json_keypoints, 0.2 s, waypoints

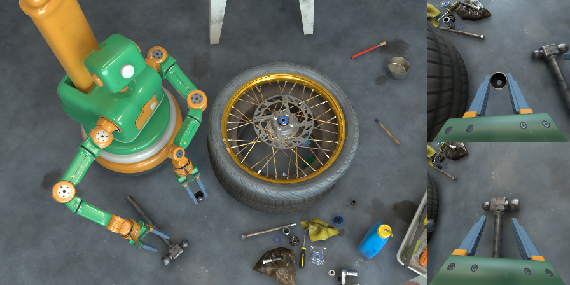R 375 -354 76, 53 18 -83, -29 -88 -38, 57. L 420 -137 107, 52 -25 -82, -42 -91 1, 35. Camera 836 -517 1822, -26 32 -91, 86 51 -6
{"right": {"points": [310.9, -375.5, 175.4, 386.0, -320.3, 90.7, 363.6, -387.8, 61.7]}, "left": {"points": [358.5, -107.4, 205.9, 408.7, -162.0, 107.7, 432.0, -112.3, 107.3]}}

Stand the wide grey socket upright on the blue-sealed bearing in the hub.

{"right": {"points": [310.8, -375.5, 175.5, 385.9, -320.3, 90.8, 363.5, -387.9, 61.8]}, "left": {"points": [358.7, -110.0, 261.6, 417.8, -146.2, 163.2, 425.5, -127.7, 163.0]}}
